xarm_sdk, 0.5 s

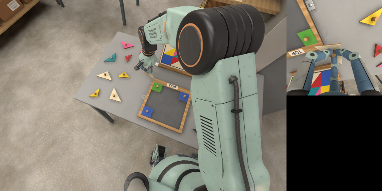R 440 362 84, 1 0 -100, 75 66 0, 7, tips 0 -13 146, 9 5 146, -10 6 146. Base. Head 21 67. Camera 26 231 714, 37 14 -92, 36 -93 0
arm.set_servo_cartesian([440.2, 362.0, 83.7, 179.8, 0.4, 131.6])
arm.set_gripper_position(41)
arm.move_thumb(0.0, -12.7, 146.0)
arm.move_index(8.8, 4.9, 146.1)
arm.move_middle(-10.0, 5.7, 145.9)
base.move(0.0, 0.0, 0.0)
head.move(20.9, 66.8)

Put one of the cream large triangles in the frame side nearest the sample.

arm.set_servo_cartesian([402.7, 242.6, 84.1, 180.5, 0.0, 171.5])
arm.set_gripper_position(0)
arm.move_thumb(0.0, -3.5, 141.1)
arm.move_index(-3.6, -2.5, 138.0)
arm.move_middle(2.5, -0.8, 138.1)
